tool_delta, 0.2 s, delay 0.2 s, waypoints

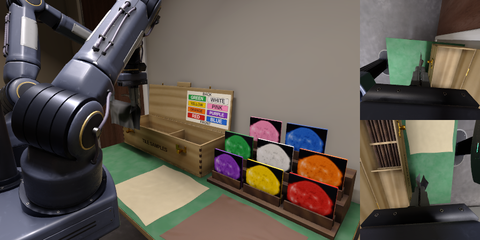R -191 155 879, 0 100 0, -73 0 -69, 2. L -329 154 1025, 0 100 0, 73 0 68, 2. Base. Camera 412, -1 25 97, 100 3 0

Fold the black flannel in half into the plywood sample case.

R503489495500500499503 L497511495500500499503 B500500500
